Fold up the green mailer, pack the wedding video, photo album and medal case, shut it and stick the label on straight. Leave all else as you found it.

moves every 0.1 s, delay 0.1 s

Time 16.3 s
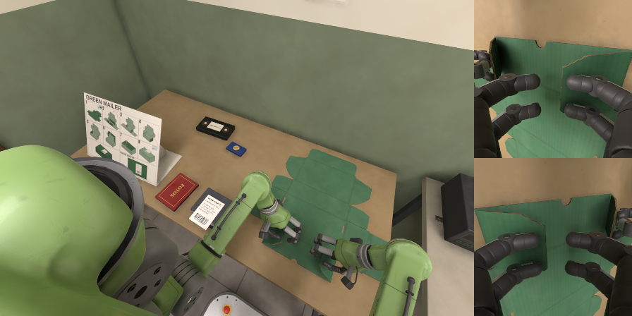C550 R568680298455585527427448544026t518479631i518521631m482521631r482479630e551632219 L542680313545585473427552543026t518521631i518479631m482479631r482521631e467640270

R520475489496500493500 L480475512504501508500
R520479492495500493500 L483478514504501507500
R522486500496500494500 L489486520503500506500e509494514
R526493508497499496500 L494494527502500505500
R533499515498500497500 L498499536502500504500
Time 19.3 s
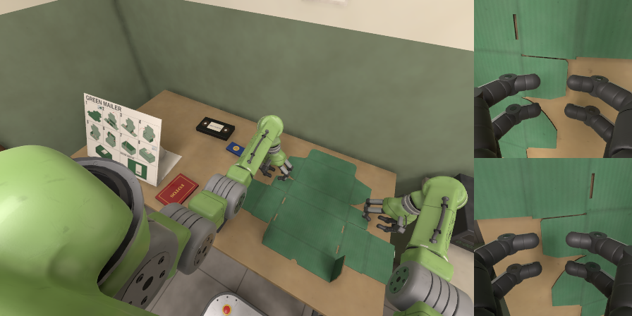C550 R623684328478597513417474550026t518479630i518521631m482521631r482479630e587617261 L542684377522597486417526550026t518521630i518479631m482479631r482521631e491621317

R499520501 L500522500
R499520501 L500520500
R498518500 L500517499
R496511501 L501511498
R494504502 L504504496
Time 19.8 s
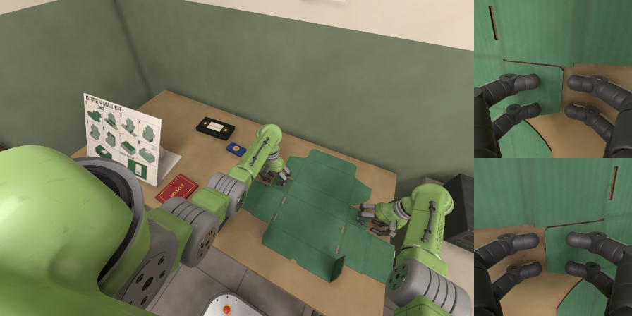C550 R623694328477597513417474550026t518479630i518521631m482521631r482479630e588618262 L543694377522597486417526550026t518521630i518479631m482479631r482521631e492622318

R492501502t500500501 L506502494
R491501503 L507501494t500499501
R491501506 L504501497r500499500
R490502509t500502500 L500502502
R487502513t500504500r500503500 L496502508t500497500
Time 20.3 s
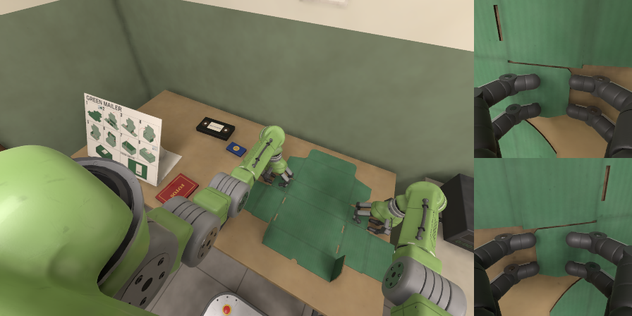C550 R621694331478597513417475550030t518475631i518521631m482521631r482476631e587619264 L545694377521597487417525550028t518523631i518479631m482479631r482523631e493622319

R484502517t500506500r500505500 L493502512t500496500r500496500
R482502520t500507499r500506499 L490502515
R481502522 L489501516t500495499r500495499
R483501518t500509498r500507498 L491500513t500495499
R489499509502500502500r500507498 L497498505499500497500r500495499
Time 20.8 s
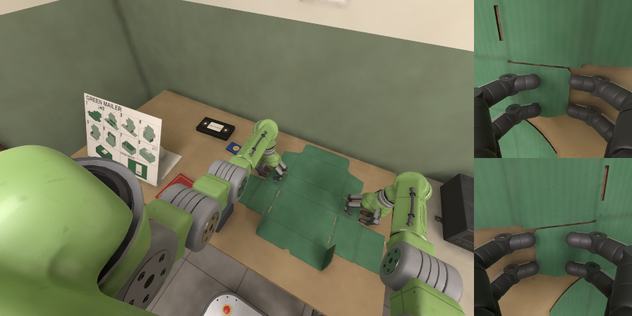C550 R615694340478597512417475550030t519475632i518521631m482521631r482476632e586614270 L539694385521597487417525550028t518523632i518479631m482479631r482523631e493616326

R493496503503500504500t500510498r500508498 L501496498498500496500t500494498r500494499
R494494501503500504500t500510497r500508497 L503494495498500496500t500493498r500494498
R494491502503501504500 L504491495498500496500r500493497
R493490502504501505500t500510496 L505490494497500495500t500492497r500492497
R492488502504500506500r500508497 L506489494497500494500t500491496
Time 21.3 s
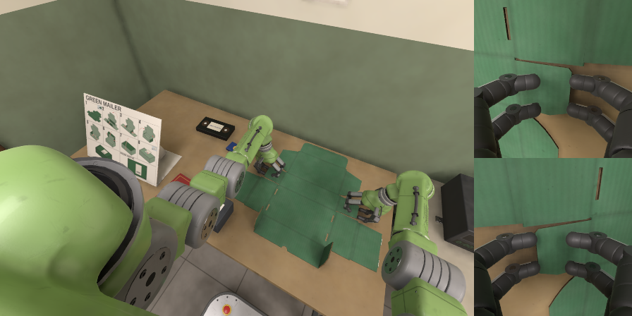C550 R614691340474595516418469549028t519477632i518521631m482521631r482477632e586614269 L538691386527595484419531549029t518524632i518479631m482479631r482524632e490614327

R491488503504500507500t500510496r500508497 L507488493496500493500r500491497
R489488505505500508500t500510496r500508497 L509487492495500492500t500490496r500491497
R487487506506500510500 L511487491494500491500r500491497
R485487507506501511500 L514487489493500489500
R483488508506500512500t500503501r500501502 L516488488492500488500r500497501
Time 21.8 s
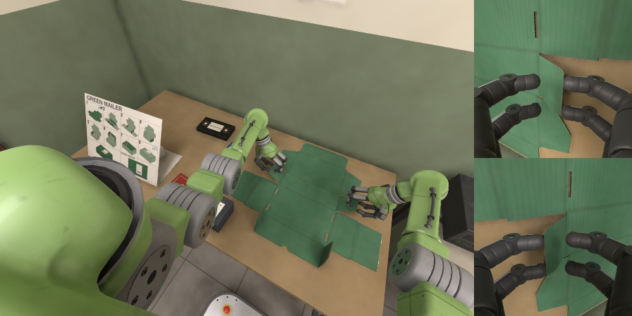C550 R612683343461589524423455545020t519485627i518521631m482521631r482486627e590612269 L541683386539589477424545546021t518516627i518479631m482479631r482516627e489613330

R480489510506500511500t500499503r500497504 L517490487493500490500t500500502r500501503
R478490511t500496504r500494505 L520491485496500494500t500503504r500504505
R476493511501500503500t500494505r500493505e490505503 L522493483t500506505r500506506
R475497512t500492505r500495501 L523497483t500507506r500507506
R475502512t500492505 L523503483t500508505r500508505
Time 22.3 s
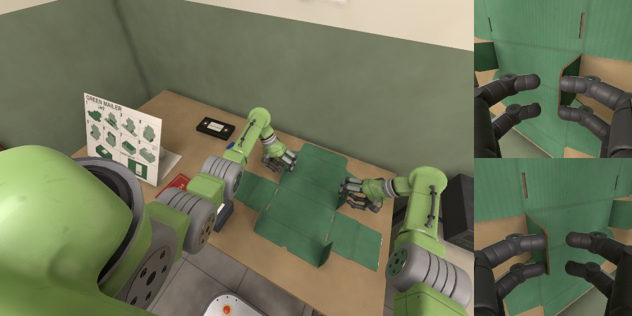C550 R601676349452582529429443542019t518486628i518521631m482521631r482482631e588612268 L551676379549582471429557543020t518516629i518479631m482479631r482515629e489613327

R477504512t499494503r500498500 L522504486t500504501r500506503
R478506511t499496502 L519507486t500502499r500504501
R480510510 L518510486t500500499
R483513508t500499500 L515514488
R487515506 L512516491r500500499
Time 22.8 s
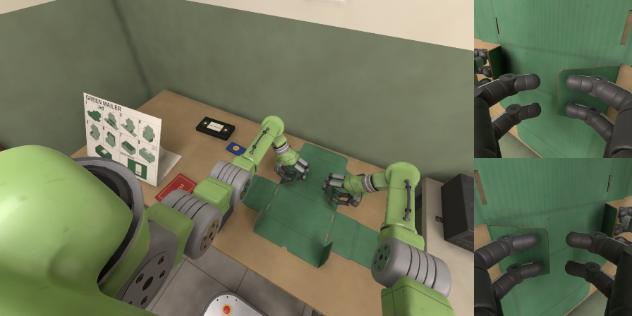C550 R590681355451582529429443542028t518477633i518521631m482521631r482479631e582613271 L563681371549582471430557542026t518521631i518479631m482479631r482523632e494615323

R490515504t500501499 L509515494
R493513502 L505513495
R495511501 L503509496r500500499
R496508500t501501499 L501507496500500500500r500499499
R497504499 L500504497
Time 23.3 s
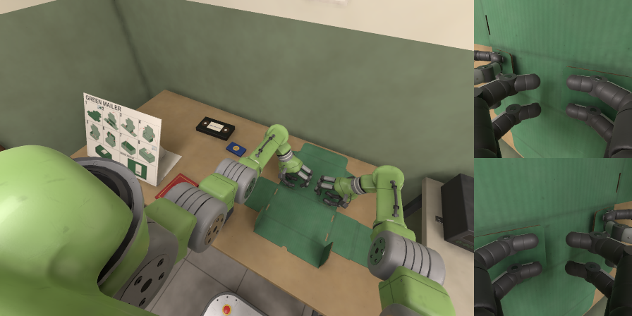C550 R586688358451582529429443542027t518478631i518521631m482521631r482479631e581613275 L567688369549582471430557542025t518521631i518479631m482479631r482523631e498614324

Lr500499500
Lt500501500r500499500
Lr500499500
Lt500502501
R499499497 L499498497r500499500
R500491496500500500500 L498491498500500500500
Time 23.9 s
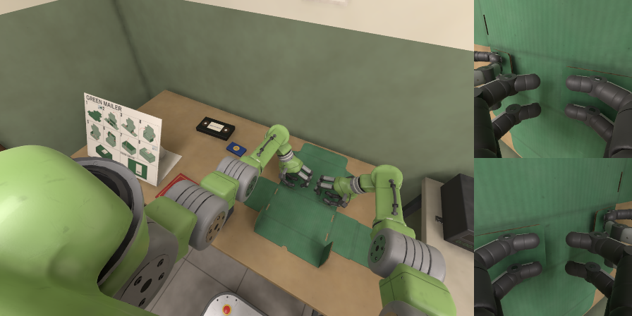C550 R586688358452583529429444542026t519479630i518521631m482521631r482479631e581612276 L567689370548583471429556543025t518520630i518479631m482479631r482521631e499613325

R504481494499500498500t500500501 L493481501501500502500
R510472491498500496500t500500501 L487472505503500504500
R514470488497500494500 L483470507504500505500e495502498
R517471487496500493500 L480471509504500506500e496500502
R519474487495500493500 L479473510504500507500t500499500
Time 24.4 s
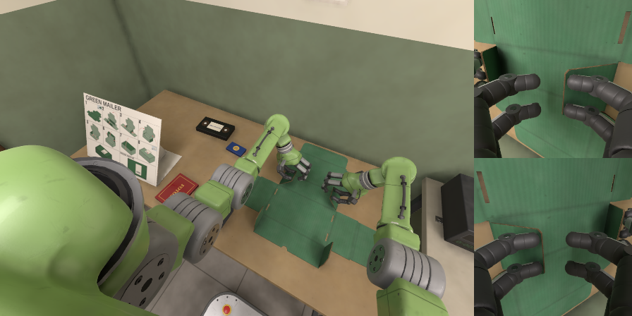C550 R591677354458587526425451544026t519479631i518521631m482521631r482479631e579614271 L561677372543587475426549545026t518522631i518479631m482479631r482521630e496616321

R520476487495500493500 L480476510504500508500
R518482484496500494500 L478482508503500507500
R516490478497500496500 L473490504502501505500
R516495471498500496500e502511487 L466496500502501504500
R518499464498500496500 L460499499502500504500
